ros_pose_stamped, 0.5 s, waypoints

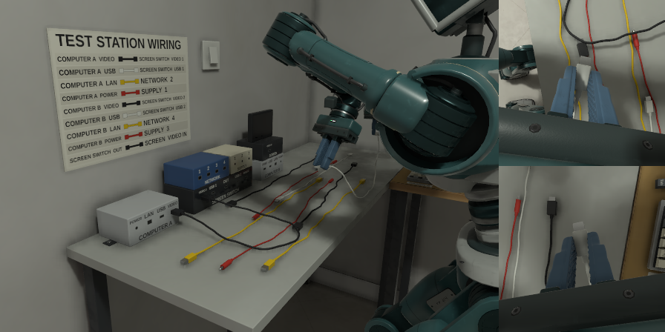R 321 -512 161, 17 -48 -86, -94 -35 1, 15. L 318 20 162, 18 47 -86, 94 -35 0, 15. Base. Camera -28 906 420, 51 -81 -27, -84 -54 1
right_pose: {position: {x: 0.3206, y: -0.5119, z: 0.1613}, orientation: {x: 0.794, y: -0.549, z: 0.213, w: 0.152}}
right_gripper: {position: 0.0146}
left_pose: {position: {x: 0.3179, y: 0.0200, z: 0.1622}, orientation: {x: -0.794, y: -0.548, z: -0.215, w: 0.150}}
left_gripper: {position: 0.0147}
base: {forward: 0.0000, left: 0.0000, turn_left: 0.000}

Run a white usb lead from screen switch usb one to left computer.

right_pose: {position: {x: 0.3417, y: -0.3273, z: 0.2203}, orientation: {x: 0.879, y: -0.398, z: 0.236, w: 0.112}}
right_gripper: {position: 0.0000}
left_pose: {position: {x: 0.3457, y: 0.1264, z: 0.2337}, orientation: {x: -0.878, y: -0.400, z: -0.235, w: 0.113}}
left_gripper: {position: 0.0000}
